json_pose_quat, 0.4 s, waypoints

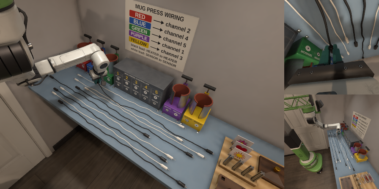R 768 205 66, 14 40 -90, -95 32 0, 14. Base. Camera 228 -443 736, 63 36 -69, 55 -83 8
{"arm": {"position": [0.768, 0.205, 0.066], "rotation": [0.178, -0.571, 0.792, 0.127], "gripper": 0.014}, "base": [0.000, 0.000, 0.000]}

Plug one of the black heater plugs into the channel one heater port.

{"arm": {"position": [0.773, 0.166, 0.077], "rotation": [0.200, -0.363, 0.907, 0.081], "gripper": 0.000}}
